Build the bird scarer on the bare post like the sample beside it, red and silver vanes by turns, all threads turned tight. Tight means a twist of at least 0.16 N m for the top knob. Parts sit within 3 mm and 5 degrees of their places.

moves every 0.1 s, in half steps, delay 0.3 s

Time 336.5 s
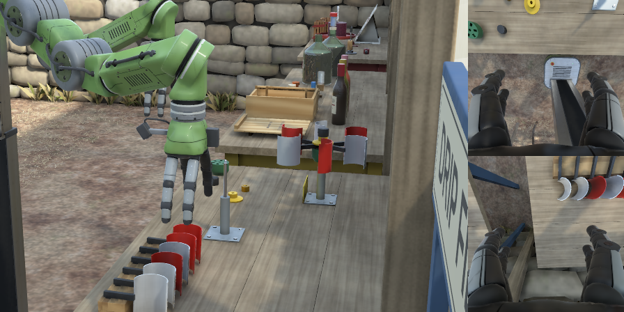C515 R479612573500600500520500598126t518426647i518574647m482574647r482426647e424560627 L451611769500600500480500402126t518574647i518426647m482426647r482574647e379577780

L547534494500470500500t500488500i500512500m500512500r500488500
L554540495499468499500t500489500i500511500m500511500r500489500e548526492
Re501498499 L555544500499466499500t500491500i500511500m500511500r500489500e545522492
L552544500499464499500t500494500i500511500m500511500r500489500e545520492
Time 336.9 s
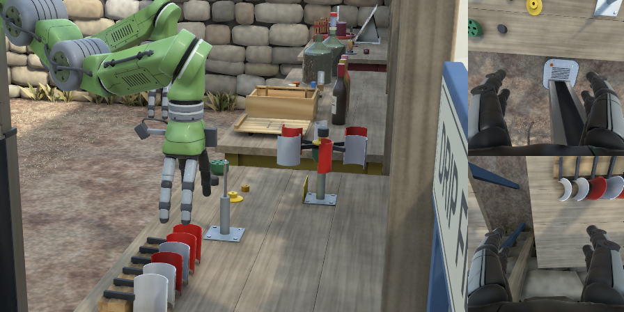C515 R478611573500600500520500598126t518426647i518574647m482574647r482426647e424560627 L455615768500600500490500400122t518569647i518431647m482431647r482569647e386581779

Re501498499 L551542504500464497500t500496500i500511500m500511500r500489500e544520494
Re501494499 L551544507500464497500t500495500i500511500m500511500r500489500e544524494
L551544509500464497500t500493500i500511500m500511500r500489500
L552548514500464497500t500492500i500509500m500509500r500491500
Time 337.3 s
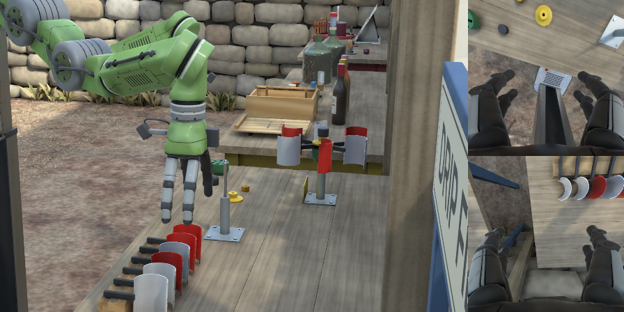C515 R479612573500600500520500598126t518426647i518574647m482574647r482426647e424561627 L467624767499600500516500401096t518557647i518446647m482446647r482554647e395585778

L552548519500464497500t500491500i500505500m500505500r500495500
L549550522499464499500t500491500i500503500m500503500r500497500
L548550526499466499500t500500499i500505500m500505500r500495500
L546550531500466497500t500490499i500522496m500522496r500478496
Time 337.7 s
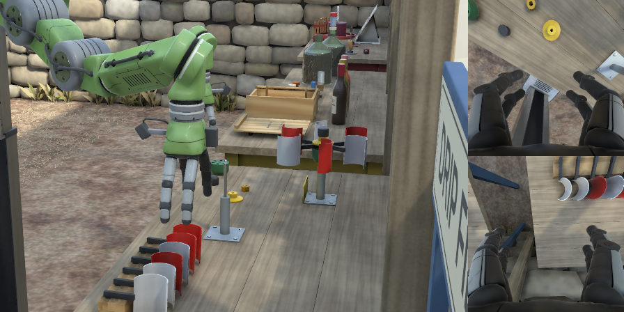C515 R478612573500600500520500598126t518426647i518574647m482574647r482426647e424560627 L478635769499600501542501409075t518549647i518458647m482458647r482542647e405591777

L545550535500466497500t500498500i500500499m500500499r500500499
L543550536500466497500t500497500i500495500m500495500r500505500
L543550539500466497500
L542550540500468497500i500495501m500495501
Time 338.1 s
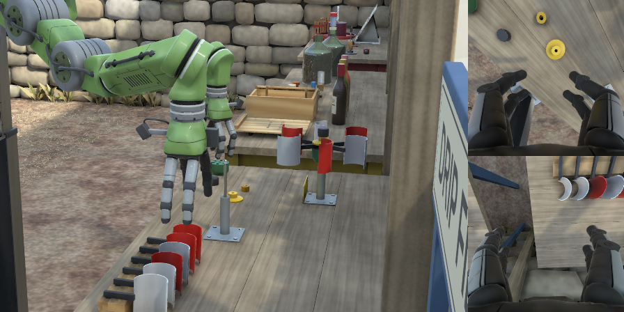C515 R479612573500600500520500598126t518426647i518574647m482574647r482426647e424560627 L489645774499600500563501423054t518540646i518470645m482470645r482530645e414595778

L540550542500468497500
L539550540500470497500
L533542535500474497500
L525530526500480497500
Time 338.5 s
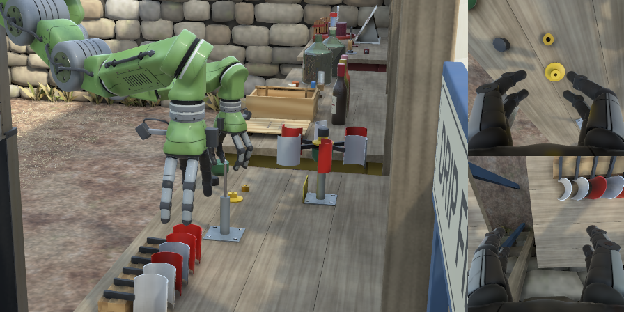C515 R479612573500600500520500598126t518426647i518574647m482574647r482426647e424560627 L499656782499600500580501440064t518540646i518460647m482460647r482539646e423596780

L511516517501488499500
hold
hold
L497500500
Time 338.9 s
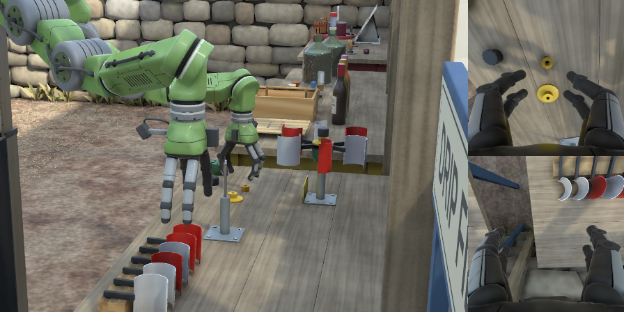C515 R479612573500600500520500598126t518426647i518574647m482574647r482426647e424560627 L506665788500600500589500455064t518540646i518460647m482460647r482540646e429595782

L499502501t500497500i500503500m500503500r500497500
L500514503t500492500i500508500m500508500r500492500
L501528501t500488500i500512500m500512500r500488500
L501536501499500499500t500489500i500512500m500512500r500489500
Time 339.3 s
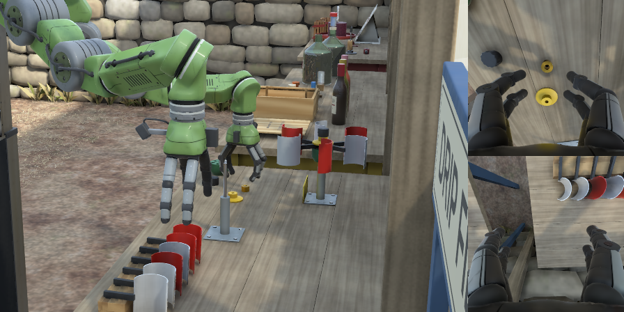C515 R478612573500600500520500598126t518426647i518574647m482574647r482426647e424560627 L506665788500600500590500456064t518540646i518460647m482460647r482539646e429596782

L500536503t500496500i500506499m500506499r500494500
L497532503t500499500i500502500m500502500r500499500
L499524501t500495500i500505500m500505500r500495500
L497512500t500495500
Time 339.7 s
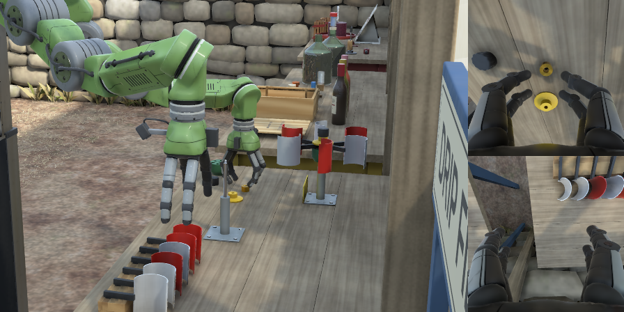C515 R479612573500600500520500598126t518426647i518574647m482574647r482426647e424560627 L506671788500600500590500456040t518528646i518472647m482472647r482528646e430596782

Lt500495500i500505500m500505500
L499500501t500495500i500505500m500505500r500495500
Lt500495500i500505500m500505500r500496500
Lt500495500i500505500m500505500r500495500
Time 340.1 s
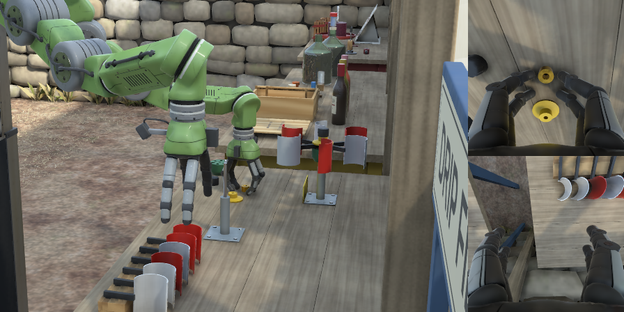C515 R479612573500600500520500598126t518426647i518574647m482574647r482426647e424560627 L506676788500600500590500456031t518523646i518476647m482476647r482524646e430597782

Lt500495500i500505500m500505500r500495500
Lt500498500i500501500m500505500r500495500
Lt500501500m500505500r500495500
Lm500505500r500495500
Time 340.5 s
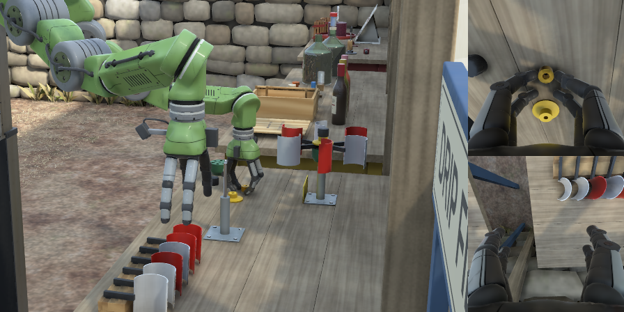C515 R478612573500600500520500598126t518426647i518574647m482574647r482426647e424560627 L506676788500600500590500456021t518518647i518481647m482481647r482519646e430597782

Lm500505500r500495500
Lm500505500r500495500
Lm500505500r500495500
Lm500505500r500495500
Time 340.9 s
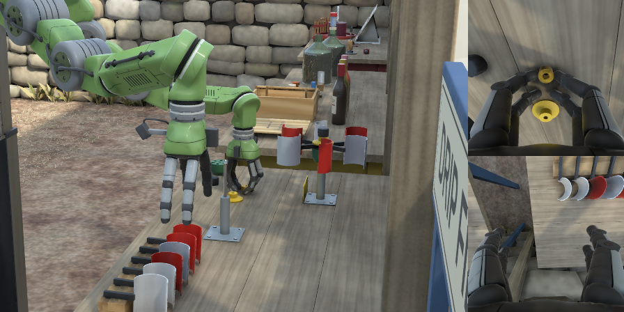C515 R479612573500600500520500598126t518426647i518574647m482574647r482426647e424560627 L506676788501600500590500456022t518519647i518481647m482487647r482513646e430597782

Lm500506500r500495500
Lt500495499i500507498m500506498r500495498
Lt500488496i500517494m500514493r500486493
Lt500482493i500525489m500522487r500478487
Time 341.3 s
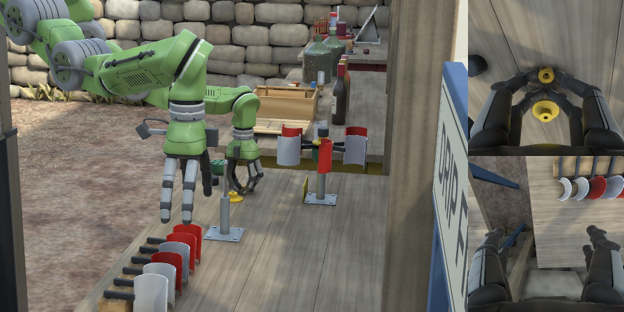C515 R479612573500600500520500598126t518426647i518574647m482574647r482426647e424560627 L506676788501600500590500456022t518519647i518481647m482492647r482508647e430597782

Lt500482492i500525488m500523486r500478486
Li500525488r500478487
Li500525489
hold
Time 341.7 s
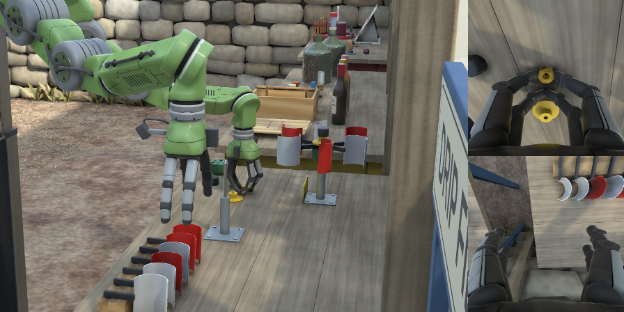C515 R479612573500600500520500598126t518426647i518574647m482574647r482426647e424560627 L506676788500600500590500456018t518516646i518483646m482495646r482505646e430597782

hold
L497498503
L496498504
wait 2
L499498501
hold
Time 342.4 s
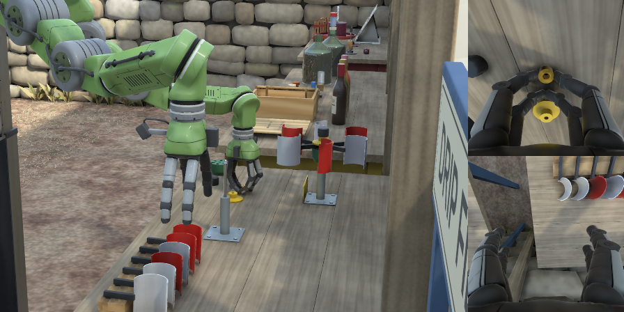C515 R479612573500600500520500598126t518426647i518574647m482574647r482426647e424560627 L506676789501600500590499456017t518516646i518483646m482495646r482505645e430597782

L499486501
L497464500
L495446483
L491434456
L486432433
R497498503 L484438418
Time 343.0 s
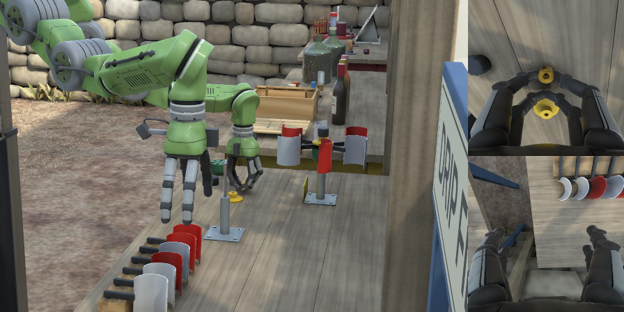C515 R479612573500600500520500598126t518426647i518574647m482574647r482426647e424560627 L506671788501600500590499456017t518516646i518483646m482495646r482505645e428597782

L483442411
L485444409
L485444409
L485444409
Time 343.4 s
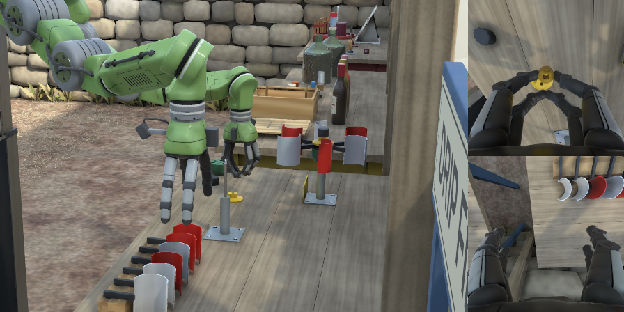C515 R479612573500600500520500598126t518426647i518574647m482574647r482426647e424560627 L503657773501600500590499456017t518516646i518483646m482495646r482505645e425596776

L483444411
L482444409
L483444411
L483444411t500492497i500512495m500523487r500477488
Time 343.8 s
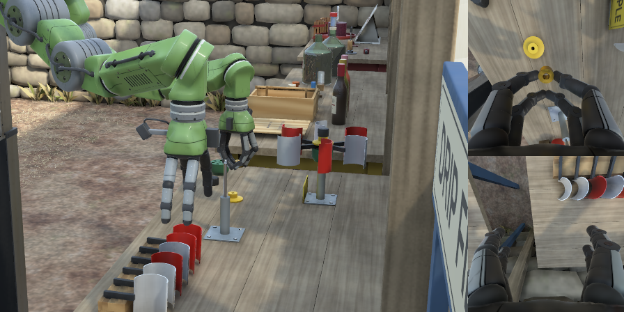C515 R479612573500600500520500598126t518426647i518574647m482574647r482426647e424560627 L500645753501600501590499456017t518516646i518483646m482495646r482505645e425593770

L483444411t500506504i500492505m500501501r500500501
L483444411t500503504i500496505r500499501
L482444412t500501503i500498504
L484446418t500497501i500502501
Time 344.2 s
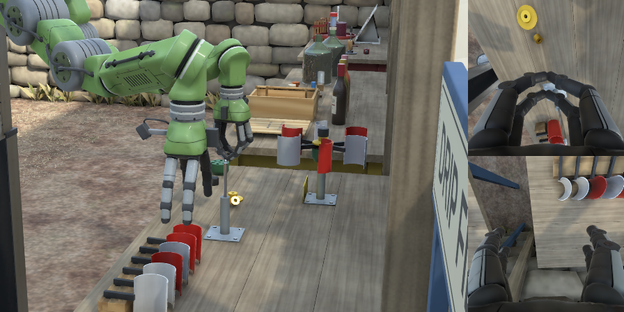C515 R479612573500600500520500598126t518426647i518574647m482574647r482426647e424560627 L497633733501600501590499456000t518507643i518496642m482495646r482505646e427587762

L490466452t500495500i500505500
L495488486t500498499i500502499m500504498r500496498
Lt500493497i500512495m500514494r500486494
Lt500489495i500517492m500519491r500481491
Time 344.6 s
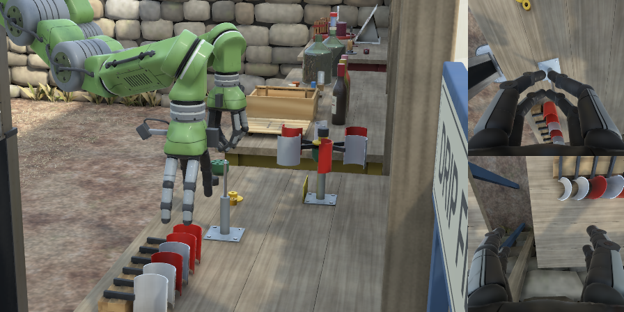C515 R479612573500600500520500598126t518426647i518574647m482574647r482426647e424560627 L494622715501600500590499456000t518508647i518493647m482493648r482507647e430581753

Lt500494497i500509496m500511495r500489495
L498510513500496500500t500499499i500503498m500505497r500495497
L499524528500492500500t500510500i500490500m500492499r500508499
L503542547500490500500t500518501i500481501m500481500r500519500
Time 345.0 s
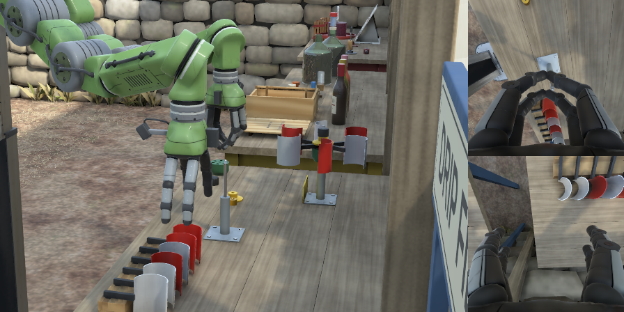C515 R479612573500600500520500598126t518426647i518574647m482574647r482426647e424560627 L494622714501600500590500456000t518506646i518495646m482495647r482505647e430581753

L505558562500486500500t500517500i500480501m500480500r500520500
L506566572500482500500
L506568575500482500500m500494500r500506500
L506568575500482500500t500501500i500498500
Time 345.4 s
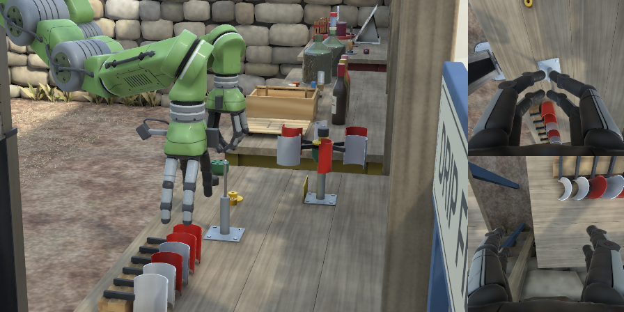C515 R479612573500600500520500598126t518426647i518574647m482574647r482426647e424560627 L495629721500600500592500461020t518520647i518484647m482484647r482516646e428586758

L506570575500482500500
L507568574499480499500
L507566574499482499500
L506566572500482500500
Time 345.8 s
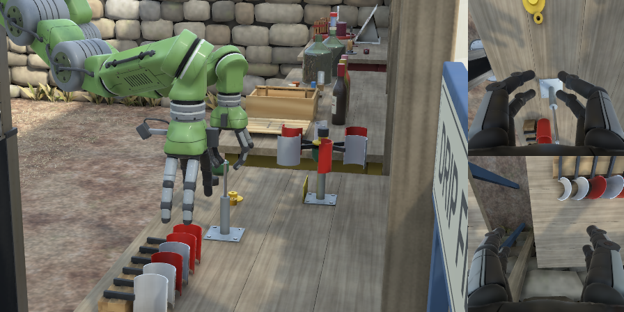C515 R479612573500600500520500598126t518426647i518574647m482574647r482426647e424560627 L496644736500600500597500474036t518526646i518474647m482474647r482526646e425594765

L504562568501482499500
L505550554501486499500
L502536540500490500500
L501520524
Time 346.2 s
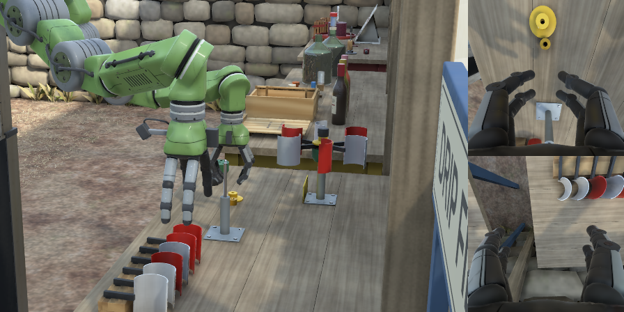C515 R479612573500600500520500598126t518426647i518574647m482574647r482426647e424560627 L498658752499600500599501488036t518526646i518474647m482474647r482526646e423599771

hold
hold
hold
L499512501
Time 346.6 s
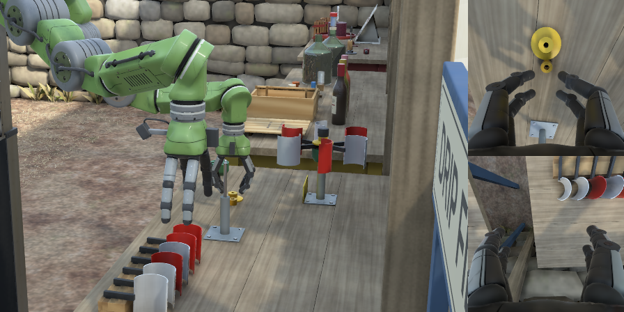C515 R479612573500600500520500598126t518426647i518574647m482574647r482426647e424560627 L499665759499600500600501494036t518526646i518474647m482474647r482526646e423600773

L499528501
L500536503
L500534503500500497500t500498500i500503500m500503500r500498500
L499530501t500496500i500505500m500505500r500495500
